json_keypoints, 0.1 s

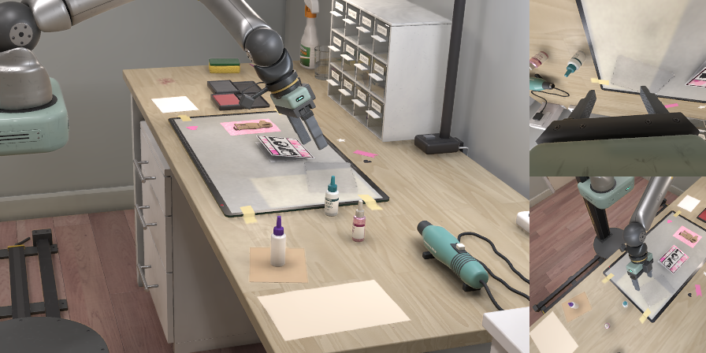R 625 -284 112, 45 -17 -88, -5 98 -21, 80. Camera 18 -1928 742, 27 89 -38, 96 -28 2
{"arm": {"points": [571.2, -264.0, 217.7, 627.4, -333.3, 123.0, 622.4, -235.5, 101.6]}}

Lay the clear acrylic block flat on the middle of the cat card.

{"arm": {"points": [588.3, -236.2, 212.8, 638.0, -301.7, 112.0, 651.9, -202.7, 104.4]}}
